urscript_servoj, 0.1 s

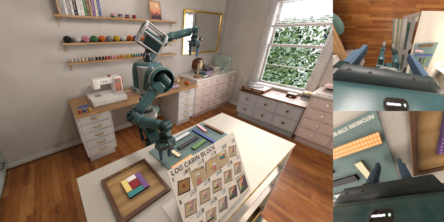R joints -48 5 84 113 -131 104 14, -71 -547 917, -1 0 -100, -98 -18 1, 46. L joints 141 6 -132 48 -33 104 -151, 513 117 1385, 0 0 -100, 0 -100 0, 110. Torso joints 499. Base. Camera -339 -1169 1555, 36 82 -45, 91 -41 0
servoj([-0.8378, 0.0787, 1.4682, 1.9700, -2.2785, 1.8171, 0.2413]) # right
rq_move(149) # right
servoj([2.4550, 0.1082, -2.3123, 0.8407, -0.5710, 1.8120, -2.6314]) # left
rq_move(0) # left
set_torso([0.499])
set_base([0.000, 0.000, 0.0000])

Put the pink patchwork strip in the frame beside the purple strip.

servoj([-0.8284, 0.0989, 1.3265, 2.1122, -2.2818, 1.8317, 0.4727]) # right
set_base([0.000, 0.000, -0.0003])
